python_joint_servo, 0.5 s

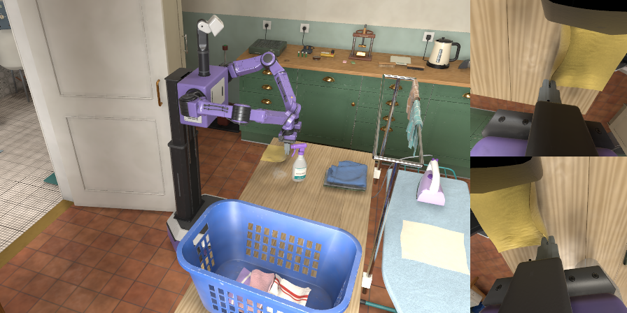R joints 94 9 64 72 -58 -78 -7, 553 -8 866, 5 1 -100, 100 0 5, 2. L joints 114 15 36 86 -44 -55 -26, 551 128 865, 5 0 -100, -100 0 -5, 2. Torso joints 771. Base. Camera 936 -1914 2032, -29 80 -53, 94 34 -1
right.servo_j([1.646, 0.158, 1.125, 1.263, -1.016, -1.363, -0.125])
right.gripper.move(0.002)
left.servo_j([1.984, 0.265, 0.636, 1.508, -0.769, -0.967, -0.455])
left.gripper.move(0.002)
torso.move(0.771)
base.move(0.000, 0.000, 0.000)

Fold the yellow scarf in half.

right.servo_j([1.802, 0.235, 1.041, 1.621, -1.287, -1.216, 0.165])
right.gripper.move(0.000)
left.servo_j([2.224, 0.192, 0.487, 1.841, -1.105, -0.644, -0.153])
left.gripper.move(0.000)
